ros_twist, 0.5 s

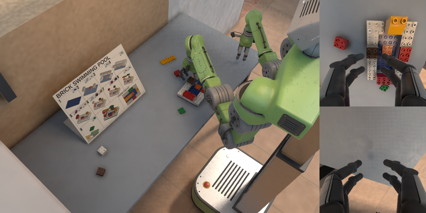R 371 -423 70, 0 0 -100, 38 -92 0, 50, tips 19 -33 147, 18 33 147, -18 33 147, -18 -33 146. L 492 -84 69, 0 0 -100, -100 -7 0, 39, tips 19 27 147, 18 -28 146, -18 -27 146, -18 27 147. Base. Camera -11 787 1249, 36 -44 -82, -77 -64 0

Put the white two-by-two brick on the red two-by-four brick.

right_twist: {linear: {x: 0.000, y: 0.001, z: 0.000}, angular: {x: 0.00, y: 0.00, z: 0.00}}
right_gripper: {position: 0.050}
right_thumb: {thumb_x: 0.000, thumb_y: 0.000, thumb_z: 0.000}
right_index: {index_x: 0.000, index_y: 0.000, index_z: 0.000}
right_middle: {middle_x: 0.000, middle_y: 0.000, middle_z: 0.000}
right_ring: {ring_x: 0.000, ring_y: 0.000, ring_z: 0.000}
left_twist: {linear: {x: 0.038, y: 0.228, z: 0.039}, angular: {x: 0.00, y: -0.01, z: -0.63}}
left_gripper: {position: 0.045}
left_thumb: {thumb_x: 0.000, thumb_y: 0.003, thumb_z: 0.000}
left_index: {index_x: 0.000, index_y: -0.003, index_z: 0.000}
left_middle: {middle_x: 0.000, middle_y: -0.003, middle_z: 0.000}
left_ring: {ring_x: 0.000, ring_y: 0.003, ring_z: 0.000}
cmd_vel: {linear: {x: 0.000, y: 0.000}, angular: {z: 0.000}}
